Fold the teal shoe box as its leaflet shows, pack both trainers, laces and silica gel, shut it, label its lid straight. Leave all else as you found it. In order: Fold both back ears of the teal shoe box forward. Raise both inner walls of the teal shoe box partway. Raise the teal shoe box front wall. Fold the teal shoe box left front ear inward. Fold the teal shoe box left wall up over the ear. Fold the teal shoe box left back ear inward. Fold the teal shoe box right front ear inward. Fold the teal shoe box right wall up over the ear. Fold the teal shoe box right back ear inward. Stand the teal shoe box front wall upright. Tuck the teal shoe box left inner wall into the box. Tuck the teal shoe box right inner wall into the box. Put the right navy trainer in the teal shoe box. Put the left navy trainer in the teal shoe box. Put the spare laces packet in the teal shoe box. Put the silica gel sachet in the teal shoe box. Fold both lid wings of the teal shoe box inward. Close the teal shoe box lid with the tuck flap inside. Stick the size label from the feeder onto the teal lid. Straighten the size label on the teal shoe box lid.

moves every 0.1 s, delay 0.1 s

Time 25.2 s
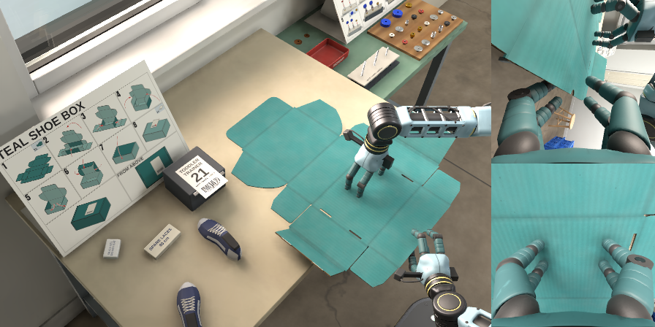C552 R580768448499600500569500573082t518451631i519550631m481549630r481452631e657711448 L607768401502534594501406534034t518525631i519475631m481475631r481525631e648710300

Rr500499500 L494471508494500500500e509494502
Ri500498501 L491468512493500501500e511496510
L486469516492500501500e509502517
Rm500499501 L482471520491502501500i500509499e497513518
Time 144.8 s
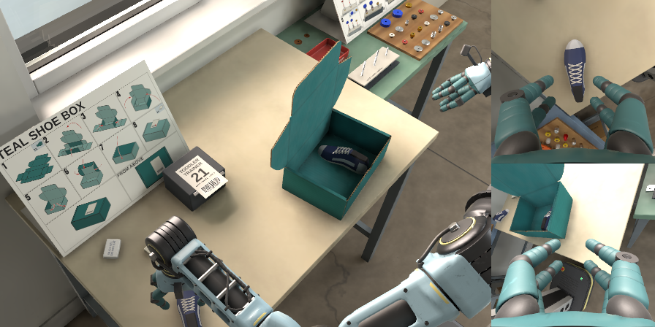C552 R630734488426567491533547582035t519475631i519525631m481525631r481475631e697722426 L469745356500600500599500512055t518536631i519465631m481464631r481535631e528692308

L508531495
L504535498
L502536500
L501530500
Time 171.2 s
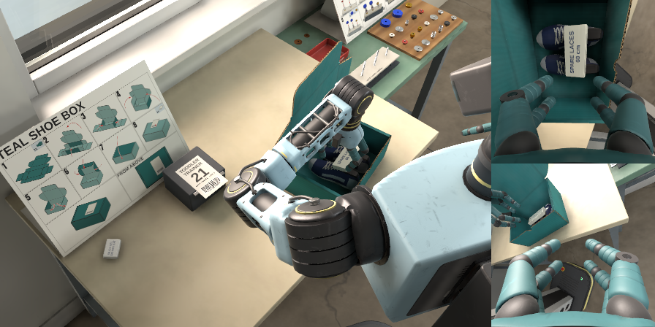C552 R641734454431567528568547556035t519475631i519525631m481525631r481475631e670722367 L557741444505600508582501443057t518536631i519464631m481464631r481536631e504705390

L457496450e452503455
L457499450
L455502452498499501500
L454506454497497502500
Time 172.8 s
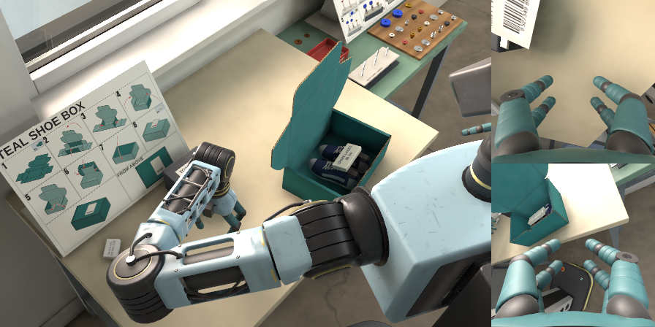C552 R641734454431567528569547556035t519475631i519525631m481525631r481475631e670722367 L482750403500600497595499468057t518536631i519464631m481464631r481536631e462680333

L437504501500489501500
L436504500500489501500
L436503499500489501500
L437503498501490501500
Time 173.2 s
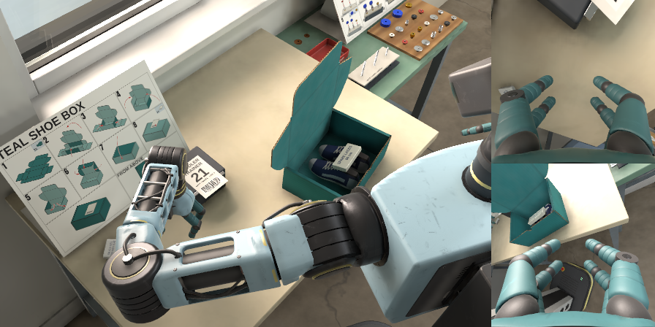C552 R641734454431567528569547556035t519475631i519525631m481525631r481475631e670722367 L459752403501600496598498482057t518536631i519464631m481464631r481536631e461676332

L438503496502490501500
L438503493502491501500
L438503490502491501500e501506507
L438503487502492502500e501506509
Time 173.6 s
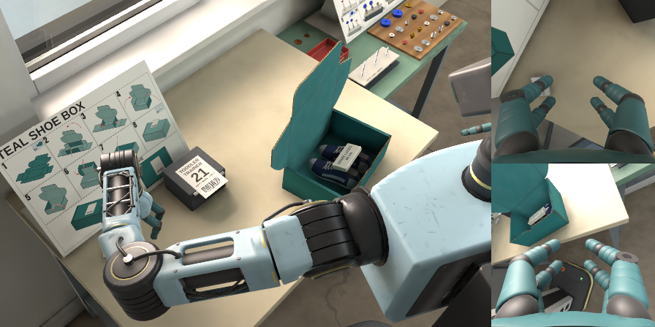C552 R641734454431567528569547556035t519475631i519525631m481525631r481475631e670722367 L436753401502600498600498494057t518536631i519464631m481464631r481536631e461677333

L451503487502494502500
L472502491
hold
L499499499
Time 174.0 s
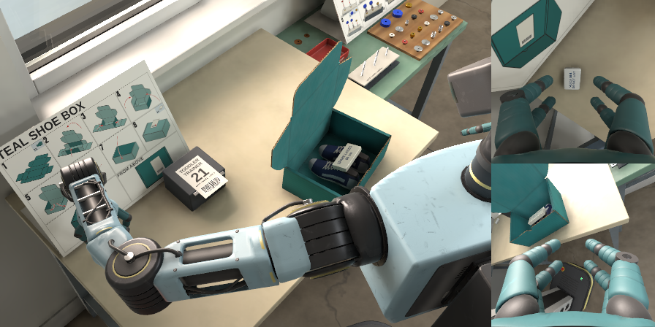C552 R641734454431567528569547556035t519475631i519525631m481525631r481475631e670722367 L421755397501600500600499501057t518536631i519464631m481464631r481536631e461679336

L501499500500500501500
L501499500
L501505499500501500500
L501514496500503500500
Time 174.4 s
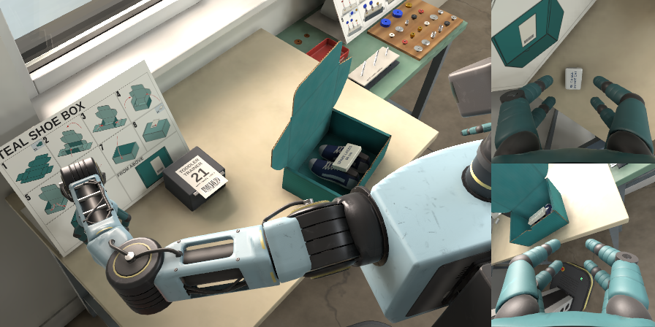C552 R641734454431567528569547556035t519475631i519525631m481525631r481475631e670722367 L420755397500600500600500501057t518536631i519464631m481464631r481536631e461679336

L502524495
L502529495500502500500
L502528497
L501522499
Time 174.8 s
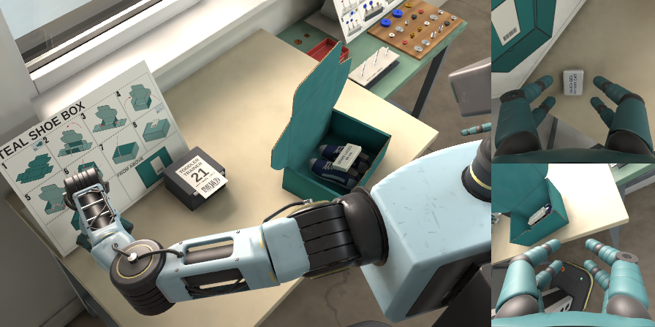C552 R641734454431567528569547556035t519475631i519525631m481525631r481475631e670722367 L421763396501600500600499498057t518536631i519464631m481464631r481536631e462682337

L501513500
L501506500
hold
hold
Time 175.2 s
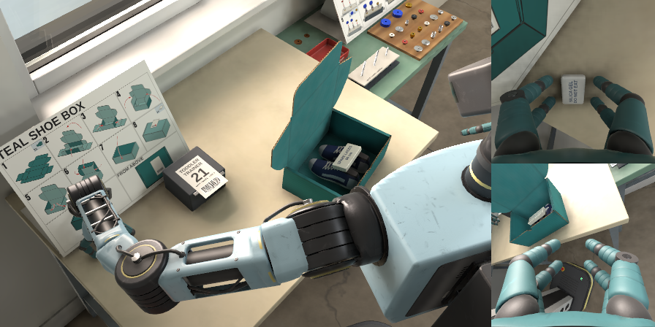C552 R641734454431567528569547556035t519475631i519525631m481525631r481475631e670722367 L421768396501600500600499498057t518536631i519464631m481464631r481536631e463686339

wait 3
L502499499i500501500
hold
hold
L501499500
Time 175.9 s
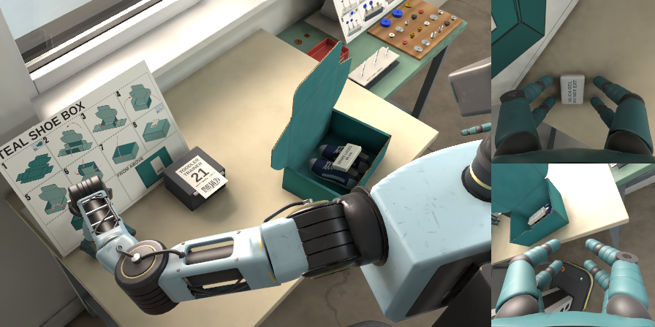C552 R641734454431567528569547556035t519475631i519525631m481525631r481475631e670722367 L421768396500600500600500498056t518536631i519464631m481464631r481536631e463686339

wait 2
Lt500495500i500505500m500505500r500495500
hold
Lt500495500i500505500m500505500r500495500
Lt500495500i500505500m500505500r500495500
Lt500495500i500505500m500505500r500495500
Lt500495500i500505500m500505500r500495500
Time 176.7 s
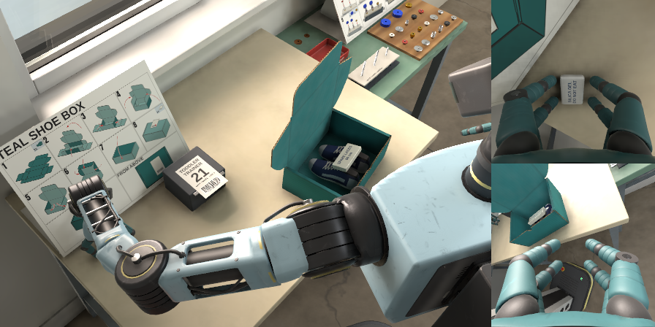C552 R641734454431567528569547556035t519475631i519525631m481525631r481475631e670722367 L421768396500600500600500498045t518530631i519469631m481469631r481531631e463686339

Lt500495500i500505500m500505500r500495500
Lt500495500i500505500m500505500r500495500
Lt500495500i500505500m500505500r500495500
Lt500495500i500506500m500505500r500495500
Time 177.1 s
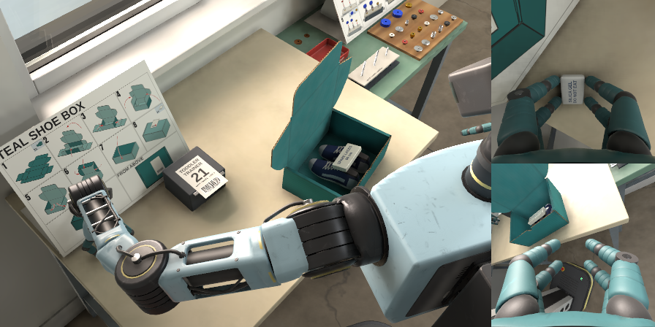C552 R641734454431567528569547556035t519475631i519525631m481525631r481475631e670722367 L421768396500600500600500498034t518524631i519474631m481475631r481525631e463686339

Lt500498500i500504499m500504499r500497499
Lt500495498i500510497m500509497r500491497
Lt500492497i500515495m500515495r500486495
Lt500491497i500515495m500515495r500485495
hold
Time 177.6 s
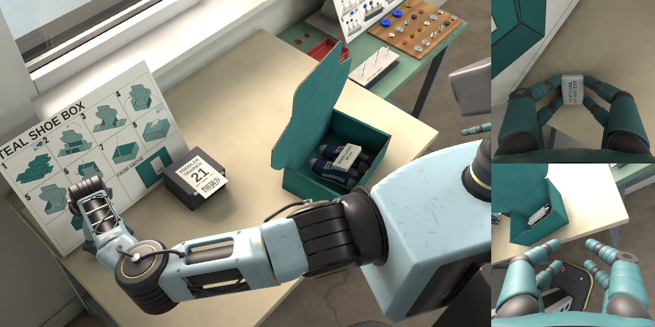C552 R641734454431567528569547556035t519475631i519525631m481525631r481475631e670722367 L421768396500600500600500498028t518521630i519477631m481478631r481522630e463686339

Lr500487496
Lm500512496
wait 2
L501489499
L502479500
L511470502500501500500
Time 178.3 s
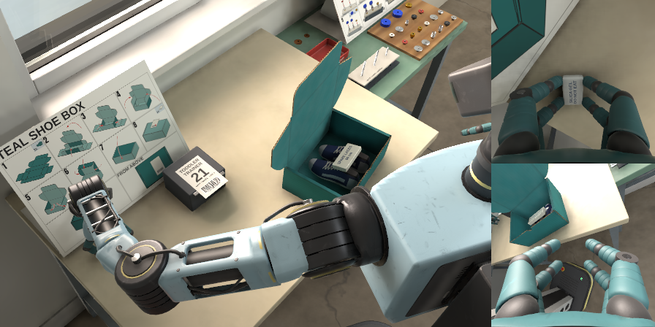C552 R641734454431567528569547556035t519475631i519525631m481525631r481475631e670722367 L421767396501600500600499498026t518520630i519478630m481479630r481521630e463685338

L524470506500503499500
L541476510499505499500
L554484512499506498500
L562489512499506497500
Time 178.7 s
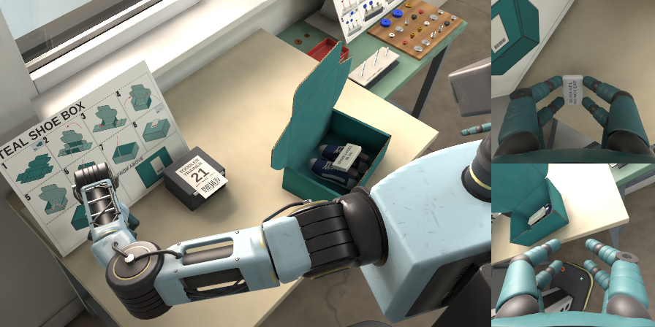C552 R641734454431567528569547556035t519475631i519525631m481525631r481475631e670722367 L428758398500600499600500495026t518520630i519478630m481479630r481521630e461679334

L565491510499506497500
L566491508499507497500
L567491505499507497500
L567491503500508496500
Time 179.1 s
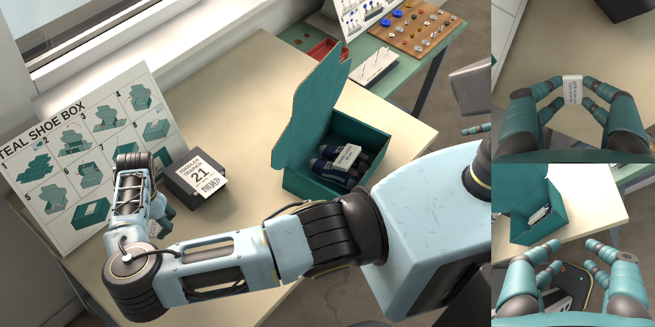C552 R641734454431567528569547556035t519475631i519525631m481525631r481475631e670722367 L450754403502600498599498487026t518520630i519478630m481479630r481521630e461676332

L567491501500508496500
L566490499501508496500
L566489497501507496500
L566488497502507495500
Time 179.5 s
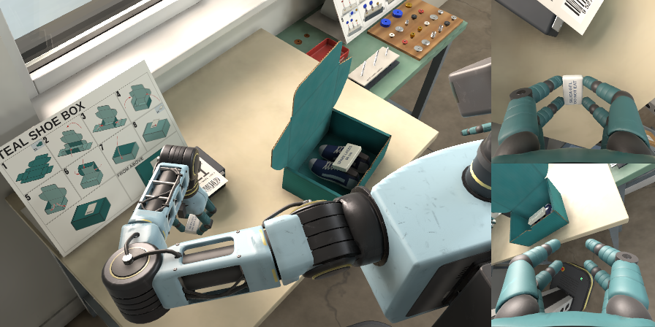C552 R641734454431567528569547556035t519475631i519525631m481525631r481475631e670722367 L473751404505600498597495477026t518520630i519478630m481479630r481521630e461676332

L566488497503508495500
L565487499503508495500
L565486502504508495500e506524516
L564485507504508496500
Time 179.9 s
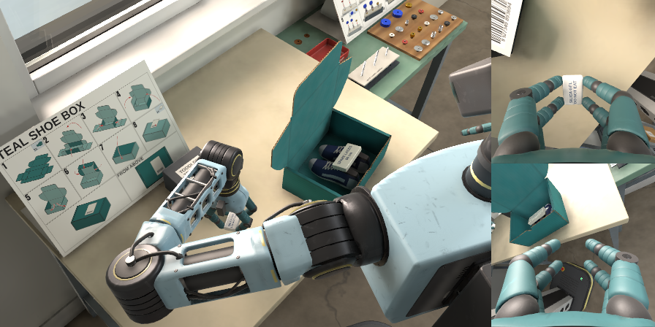C552 R641734454431567528569547556035t519475631i519525631m481525631r481475631e670722367 L496747403509600500594491468026t518520630i519478630m481479630r481521630e462680333

L563485512504508497500
L561486520503508498500
L558487527503508500500
L555490535502508502500
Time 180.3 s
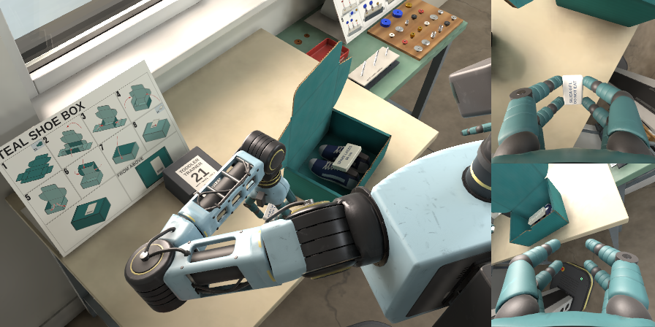C552 R641734454431567528569547556035t519475631i519525631m481525631r481475631e670722367 L516742406513599503591489460026t518520630i519478630m481479630r481521630e467694344

L551492540501508503500
L548494544500508505500e540511569
L545496548500508506500e536491571
L541498551499507508500e537480569
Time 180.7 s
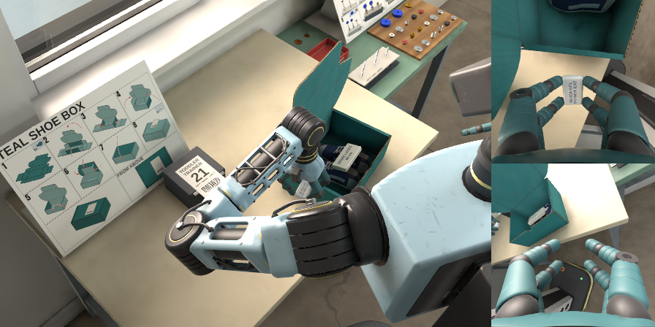C552 R641734454432567528569547556035t519475631i519525631m481525631r481475631e670722367 L535739419511599503587492451026t518520630i519478630m481479630r481521630e480705367

L535500550499506508500e540480559
L523500535499504506500
hold
hold
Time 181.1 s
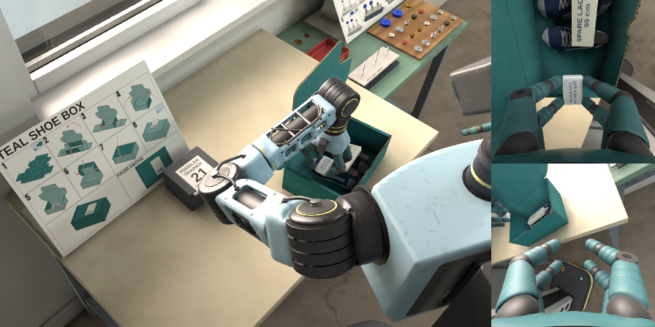C552 R641734454431567528569547555035t519475631i519525631m481525631r481475631e670722367 L550739439500600499582500443026t518520630i519478630m481479630r481521630e493698389

hold
L499500499501500499500
L500502499
L500514500
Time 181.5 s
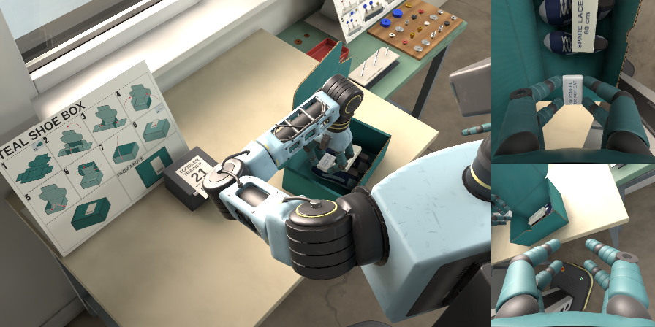C552 R641734454431567528569547556035t519475631i519525631m481525631r481475631e670722367 L550739440500600500582500443026t518520630i519478630m481479630r481521630e494698390

L499528499
L499538499
L499543499
L500544498
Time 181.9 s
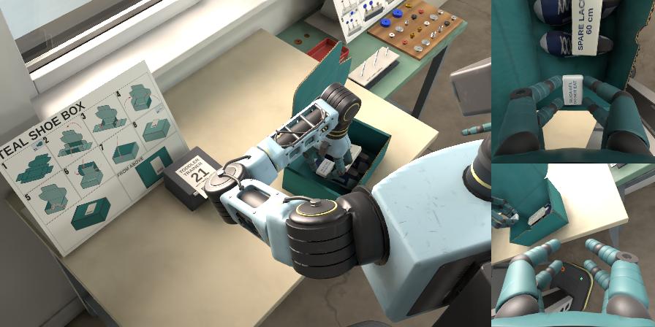C552 R641734454431567528569547556035t519475631i519525631m481525631r481475631e670722367 L550747440500600500582500443026t518520630i519478630m481479630r481521630e495701388

L500544498
L499538498i500511497
L499530499
L499518499
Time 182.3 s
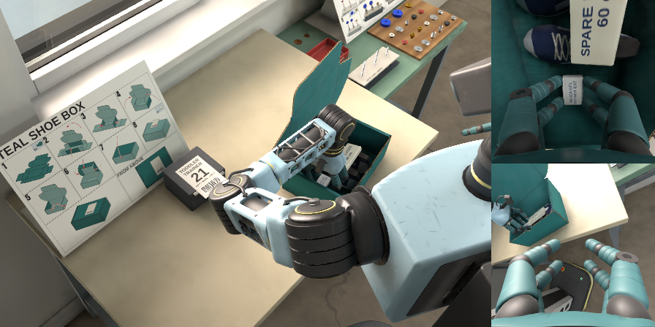C552 R641734454431567528569547556035t519475631i519525631m481525631r481475631e670722367 L550762440500600500582500443026t518520630i519478630m481479630r481521630e497705385

hold
hold
hold
hold
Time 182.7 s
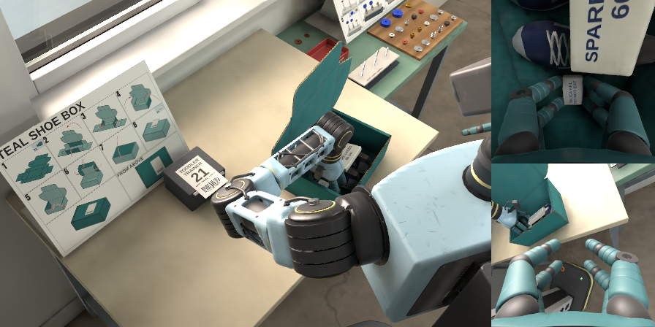C552 R641734454431567528569547556035t519475631i519525631m481525631r481475631e670722367 L550767440500600500582500443026t518520630i519478630m481479630r481521630e498707385

hold
L499499499
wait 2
L499500498t500496499i500506499m500506499r500494499
Lt500501500i500501500m500501500r500501500
L499500499t500502500i500498500m500498500r500502500
Lt500504500i500496500m500496500r500504500
Lt500508500i500492500m500492500r500508500
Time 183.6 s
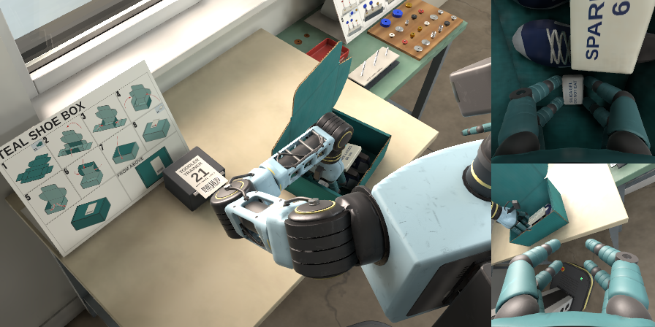C552 R641734454431567528569547556035t519475631i519525631m481525631r481475631e670722367 L550767440500600500582500443029t518522630i519477631m481478631r481523631e497707384

Lt500509500i500491500m500491500r500508500
Li500495500m500494500r500506500
hold
hold
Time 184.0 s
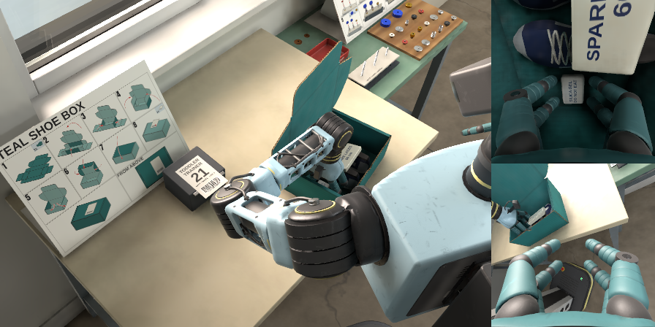C552 R641734454431567528569547556035t519475631i519525631m481525631r481475631e670722367 L550767440500600500582500443046t518531630i519469631m481470631r481531631e497707384

hold
L499494499
L499484499e496493504
L499473499
L500464499
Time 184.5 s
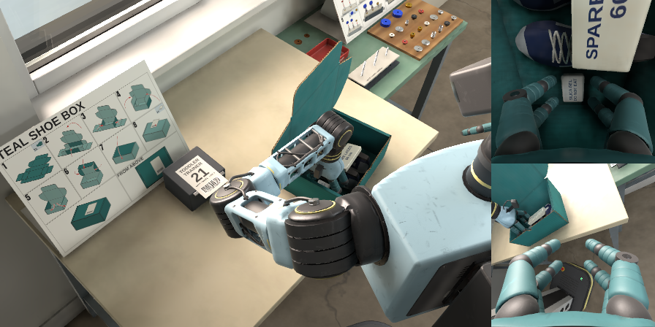C552 R641734454431567528569547556035t519475631i519525631m481525631r481475631e670722367 L550765440500600500582500443047t518532630i519469631m481469631r481532631e497706385

L500459498
L500456499
L499464499
L499478499
